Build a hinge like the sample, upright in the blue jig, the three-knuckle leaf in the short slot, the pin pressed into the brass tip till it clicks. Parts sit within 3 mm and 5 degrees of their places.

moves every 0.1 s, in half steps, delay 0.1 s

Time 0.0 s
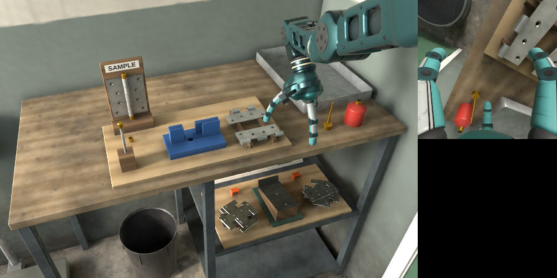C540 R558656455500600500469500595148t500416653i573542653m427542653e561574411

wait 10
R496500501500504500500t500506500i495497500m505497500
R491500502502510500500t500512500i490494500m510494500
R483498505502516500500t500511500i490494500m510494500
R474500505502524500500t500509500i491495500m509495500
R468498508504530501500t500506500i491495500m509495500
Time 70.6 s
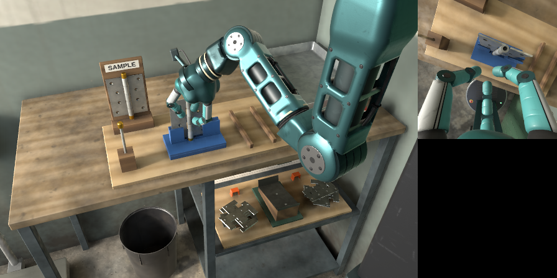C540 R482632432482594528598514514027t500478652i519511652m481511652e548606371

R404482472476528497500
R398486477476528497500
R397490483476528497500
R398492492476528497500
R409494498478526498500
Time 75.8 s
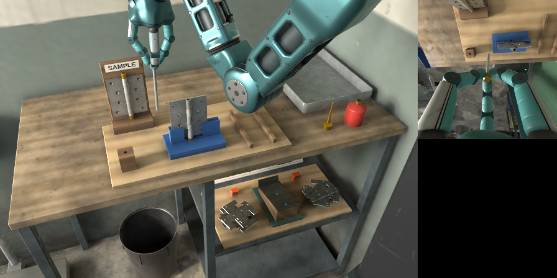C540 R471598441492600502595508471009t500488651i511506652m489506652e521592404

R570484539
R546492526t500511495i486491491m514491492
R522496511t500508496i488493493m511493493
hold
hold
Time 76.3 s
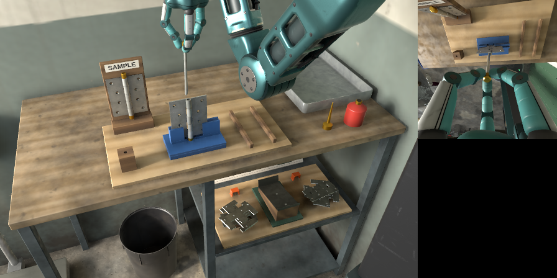C540 R485595449493600502596508472009t500487652i511506652m489507652e526591408

hold
R500502502500500498500
R500506502498500498500
R498510502498500498500
R496514499499500496500
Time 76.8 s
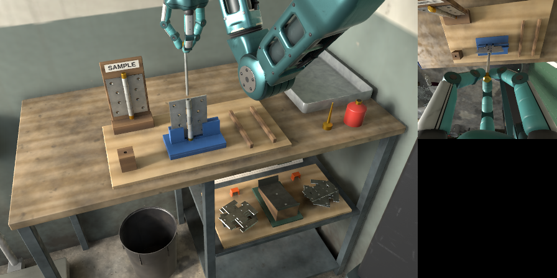C540 R484596449494600501596506472009t500487652i511506652m489507652e526591408

R498514500
R498512500
R500510500
hold
hold
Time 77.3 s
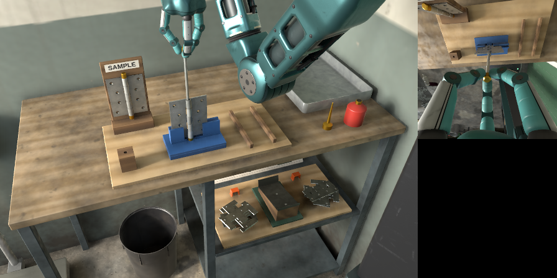C540 R484599449496600501596504472009t500487652i511506652m489507652e526592407

R500500500
hold
hold
R500504500
R500510498
R500518498
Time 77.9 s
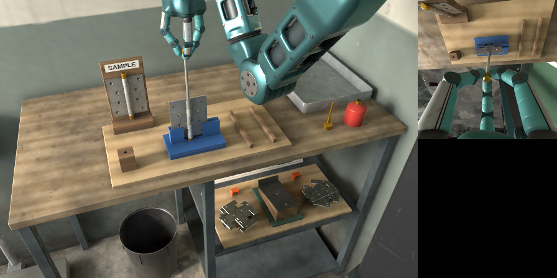C540 R484600449496600501596504472009t500487652i511506652m489507652e527593406

R500526498
R502536500
R502544500
R500546500
R500548500
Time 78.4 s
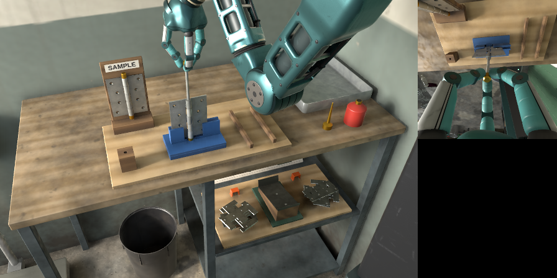C540 R484610449496600501596504472009t500487652i511506652m489507652e530596401

R500548498
R500548500
R500548500
R500546500
R500542500
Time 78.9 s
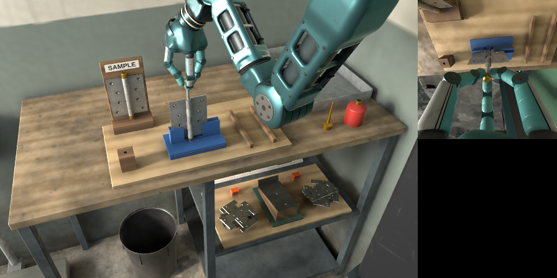C540 R484622448496600501596504472009t500487652i511506652m489507652e533599395

R500536500
R498528500
R498522500t500509496i489492493m511492494
R500516498i489492493m511492494
R500510498i489492493m511492494
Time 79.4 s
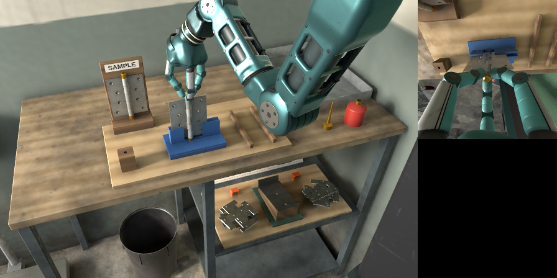C540 R484629448496600501596504472009t500488652i511506652m489507652e535601392

Rt500509495i489492493m511492493
Rt500510495i487491492m513491492
Rt500512494i485490491m515490491
Rt500513493i483489489m516489490
Rt500510495i487491492m513492493
Rt500503499i496497498m504497498
Rt500499500i501500500m499500500
Rt500499500i501501500m499501500
Rt500498500i502501500m498501500
Rt500498500i502501500m498501500
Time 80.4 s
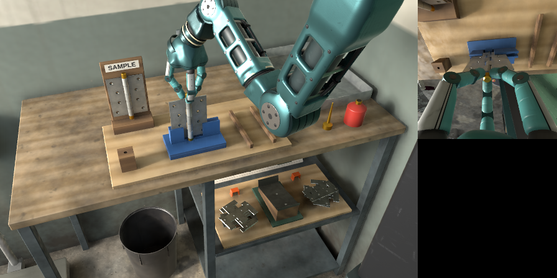C540 R484630448496600501596505472013t500485652i512507651m487508652e535601392

Rt500498500
Ri503502501
hold
Ri503502501
R500500502
R500498502
R500494500
R500484500i502501502
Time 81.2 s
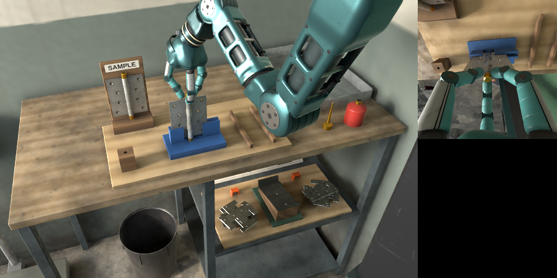C540 R484629448496600501596504472017t500484652i515508652m485508652e535601392

R500476500t500502500i500500501m502499500
R500478500t500504500i496498500m504498500
R500484500i495497499
R500492500t500504500i495497499m504498500
R500496500t500504500i496497500m504498500
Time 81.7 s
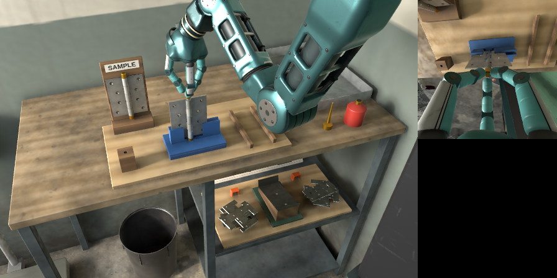C540 R484625448496600501596504472009t500488652i511507652m489506652e534600394

R500498500i496498500m504498500
Rt500504500i496498500m504498500
Rt500504500i496498500m504498500
Rt500504500i496498500m504498500
R500504500t500502499i497498498m503498498
R500508500t500504498i494497497m506497497
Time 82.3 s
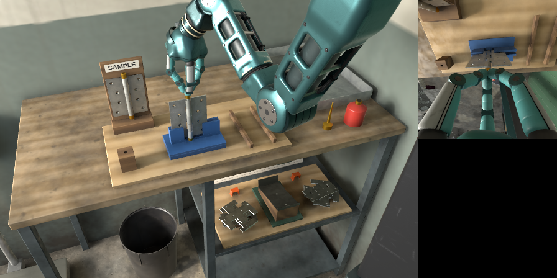C540 R484625448496600501596504472000t500492653i508504653m493504654e534600394

R500514500
R500516500
R500520498t500508496i489494494m511494494
R500522498i488493493m512493493
R500524498t500509495i487492492m513492492
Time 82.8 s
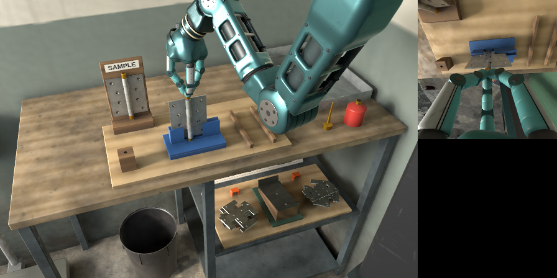C540 R484626448495600502596505472000t500493652i508504653m493504653e535600393

R500524500t500510495i486492491m514492491
R500520498t500510494i485491490m515491490
R500516498t500511494i484491490m516491490
R500506498i483490489m517490489
R500494498t500512493i482490488m518489488
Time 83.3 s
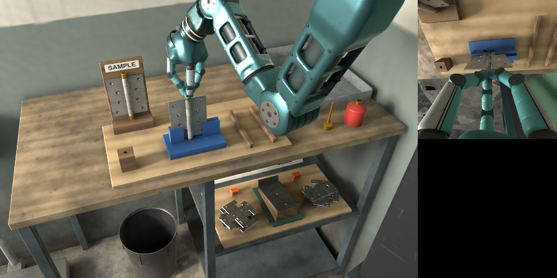C540 R484627448495600502596505472000t500494652i507504653m493504653e535600393

R500486500t500513493i481489487m519489487
R500484500t500514492i480489486m520488486
R502488498t500515491i480489486m520488485
Ri479488485m521488485
Rt500516490i478488484m522487484
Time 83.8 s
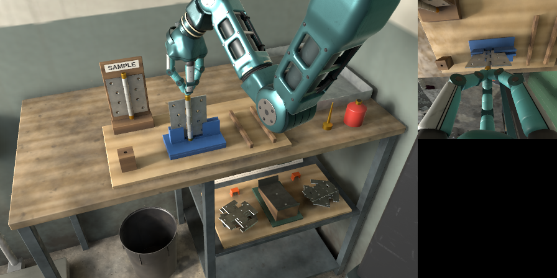C540 R484624448496600501596504472000t500494652i506504652m494503652e534600394

Rt500517489i478487483m523487482
Rt500518489i477487482m524486482
Rt500518488i476486481m525486480
Rt500516490i479488484m522487483
R500502500t500504495i491495492m509495492
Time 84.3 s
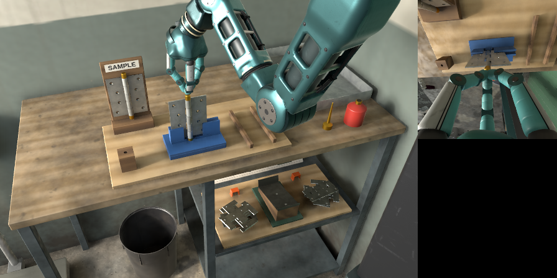C540 R484624448496600501596504472000t500494652i506503652m494503652e534600394

Rt500491500i506503499m494504499
R498506500498500498500t500486501i512507501m488507501
R498506502
R498506502499500496500t500493501i508504502
R500506500m497502500
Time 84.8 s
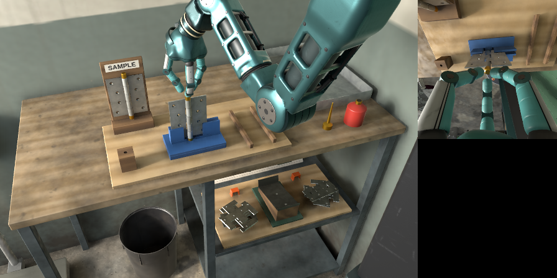C540 R484625449497600501596503472021t500481652i516509652m484509653e533600395

R500506500
R500508500498500498500t500501500m501500500
R500510500i499500500
R498514500500500498500
R500518500
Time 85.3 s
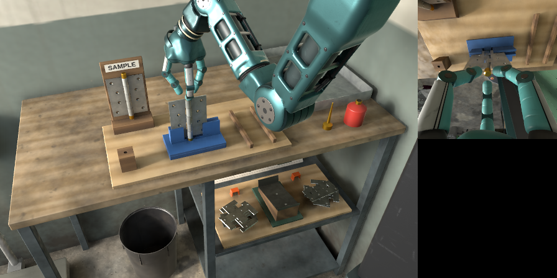C540 R484627449499600500596501472023t500481652i517510653m483510653e533600394

R500516500
hold
hold
Rt500502500i498499500m503498499
Rt500504500i496498500m505497499
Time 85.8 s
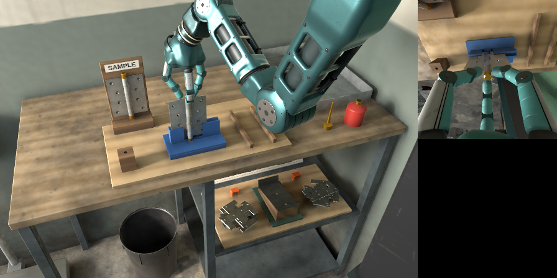C540 R484630449500600500596500472022t500481652i516509652m483510653e534600394

Rt500504500m505497500
R500502500t500504500i496498500m504498500
Rt500504500i496498500m499500500
Rt500505500
Rt500502499i498499499m504498498
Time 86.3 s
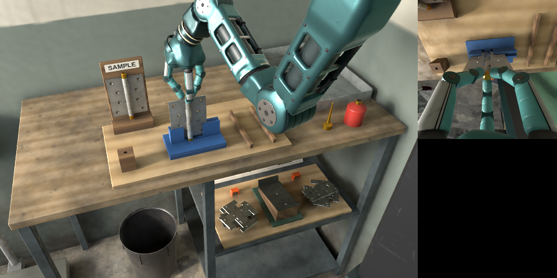C540 R484630449500600500596500472013t500486653i511506652m486508653e534600394

Rt500506496i492496495m513493494
Rt500511493i486492491m520489489
Rt500514492i483491489m521488487
Ri484491490
hold
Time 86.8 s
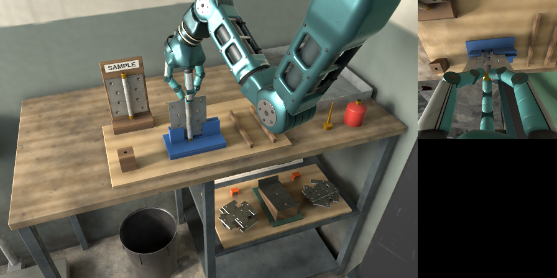C540 R484630449500600500596500471009t500487652i509505651m488507652e534600393

Ri485492490m519489488
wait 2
R498496500
R498494500
R500494500
R500494500
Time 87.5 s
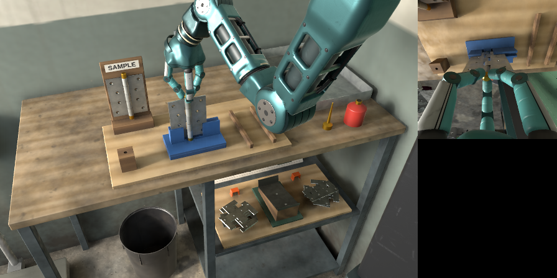C540 R483630449500600500596500471009t500487652i509505651m488507652e534600394

hold
R500494498i486493491m519488488
Ri485492490m520487487
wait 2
Ri485493491m519488488
hold
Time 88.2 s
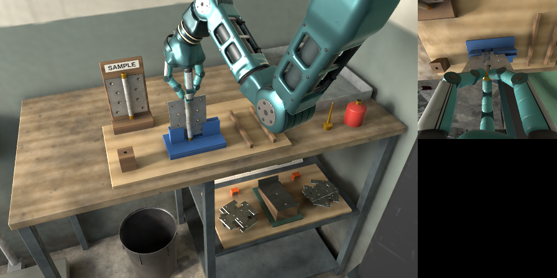C540 R483629449500600500596500472009t500488651i509505651m488507652e533600394

R500498500i485493490m520487487
R500500500i485493490m520487487
Ri485493490m520487487
Rt500509495i488494493m515490491
Rt500503498i496498498m505497497
Rt500499500i501500500m499500500
Rt500499500
Rt500498500i501501500m499501500
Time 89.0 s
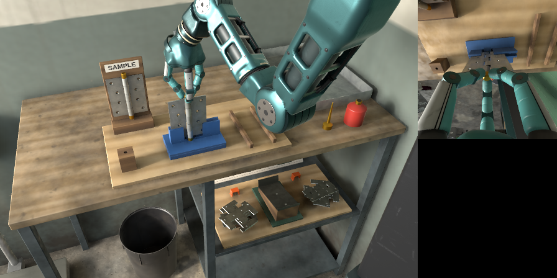C540 R483629449500600500596500472012t500486652i511506652m486508653e533600394

hold
hold
R500496500t500501500i500500499
R500490500t500499500i501501499m498501500
R502478498t500492501i509505500m493504500
R505470495t500485501i514508501m489507500
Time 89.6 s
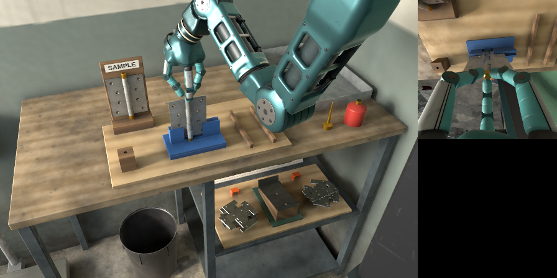C540 R484627449500600500596500472018t500483652i513508651m484509653e533600394

R512464482504500501500t500483501i516509502m487508500
R523462466508500502500
R537466448513500505500
R545470438515500505500
R548472432517500506500
